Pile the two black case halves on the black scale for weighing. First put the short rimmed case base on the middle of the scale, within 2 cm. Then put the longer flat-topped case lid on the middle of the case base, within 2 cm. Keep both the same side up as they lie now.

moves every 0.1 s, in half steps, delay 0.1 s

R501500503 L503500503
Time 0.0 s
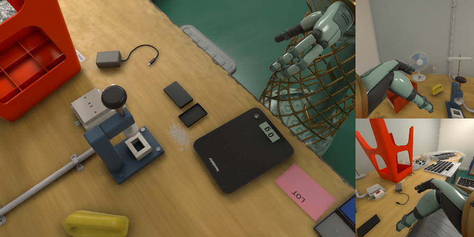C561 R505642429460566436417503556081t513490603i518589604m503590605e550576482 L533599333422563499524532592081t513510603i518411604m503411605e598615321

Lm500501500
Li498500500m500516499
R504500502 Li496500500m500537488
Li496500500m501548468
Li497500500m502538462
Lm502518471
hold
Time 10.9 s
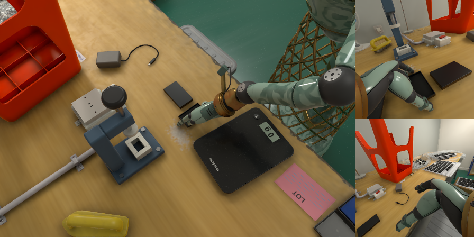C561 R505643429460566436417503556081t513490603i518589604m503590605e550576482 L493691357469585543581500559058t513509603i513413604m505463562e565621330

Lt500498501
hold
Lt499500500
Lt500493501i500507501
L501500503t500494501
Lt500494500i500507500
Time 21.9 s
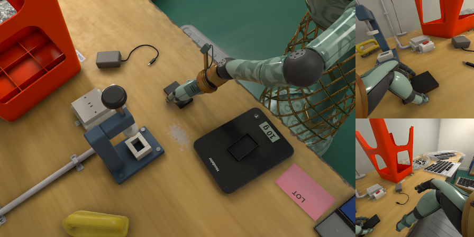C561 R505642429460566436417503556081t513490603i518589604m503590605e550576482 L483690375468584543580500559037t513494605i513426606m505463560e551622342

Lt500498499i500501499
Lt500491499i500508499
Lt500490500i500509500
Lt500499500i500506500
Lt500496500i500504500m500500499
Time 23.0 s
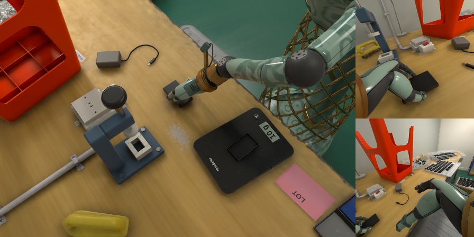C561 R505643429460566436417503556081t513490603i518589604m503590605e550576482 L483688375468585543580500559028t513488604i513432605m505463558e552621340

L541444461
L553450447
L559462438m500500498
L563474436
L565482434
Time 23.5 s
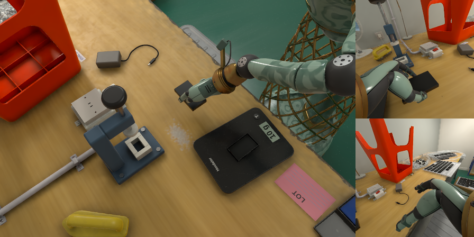C561 R505642429460566436417503556081t513490603i518589604m503590605e550576482 L494674363468584543580500559028t513488604i513432606m505463555e567612328

L568490433
L568498433
L565504434
L564510436
L564518438e583548514
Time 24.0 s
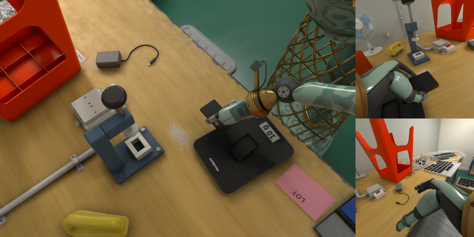C561 R505642429460566436417503556081t513490603i518589604m503590605e550576482 L512672344468584543580500559028t513488604i513432606m505463554e596621321

L556526446
L546532454
L531532470
L518530484
L509522493
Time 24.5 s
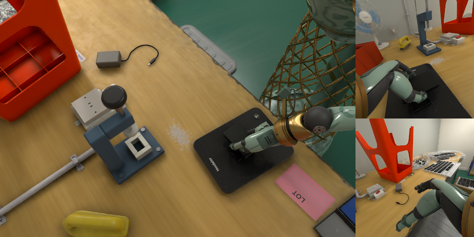C561 R505642429460566436417503556081t513490603i518589604m503590605e550576482 L525679330468584543581500559028t513488604i513432606m505463554e612629324

L504512500
L501504503
L501500503
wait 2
Lt500496500i500504500
L503500503t500501500i500501500
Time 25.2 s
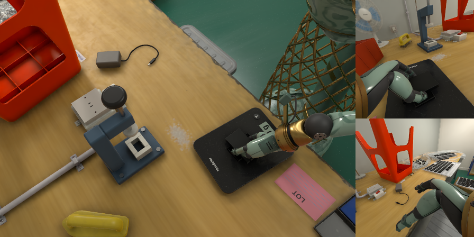C561 R505642429460566436417503556081t513490603i518589604m503590605e550576482 L526683329468584543581500559028t513488604i513432606m505463554e611629324

Lt500502500i500498500
L501500503t500503500i500497500
Lt500503500i500496500
Lt500505500i500495500m500500502
Li500497500m500500505
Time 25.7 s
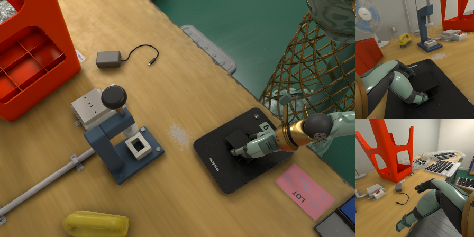C561 R505642429460566436417503556081t513490603i518589604m503590605e550576482 L526683329468584543581500559033t513492604i513429606m505463554e611629324

Lm500500505
L504492502m500500505
L504480502m500500504
L511456500
L527428498m500500502
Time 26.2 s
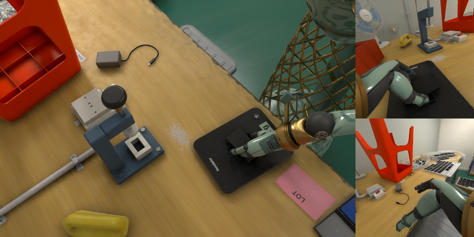C561 R505642429460566436417503556081t513490603i518589604m503590605e550576482 L526680329468585543580500559038t513495604i513426606m505464561e612628324

L545414497
L563418495
L561438494
L543462497
L522482499
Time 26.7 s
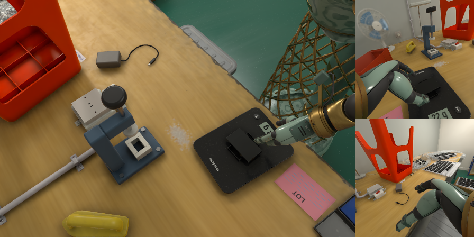C561 R506642429460566436417503556081t513490603i518589604m503590605e550576482 L539661327468585543580500559038t513496604i513426606m505464562e626629331

hold
hold
hold
hold
hold
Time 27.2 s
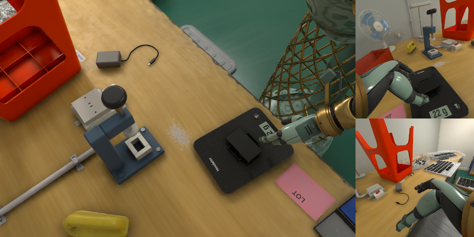C561 R505643429460566436417503556081t513490603i518589604m503590605e550576482 L541659327468585543581500559038t513496604i513426606m505464562e628629332

hold
hold
hold
hold
hold
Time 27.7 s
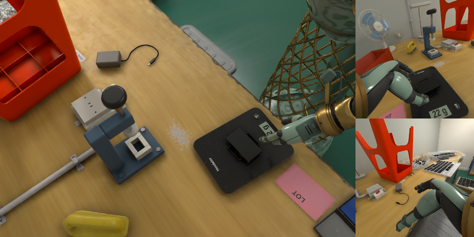C561 R505642429460566436417503556081t513490603i518589604m503590605e550576482 L541659327468584543581500559038t513496604i513426606m505464562e628629332

hold
hold
hold
hold
hold
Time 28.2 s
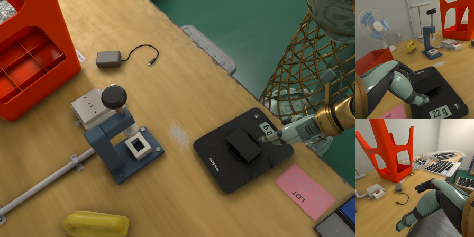C561 R505642429460566436417503556081t513490603i518589604m503590605e550576482 L541659327468584543581500559038t513496604i513426606m505464562e628629332

done
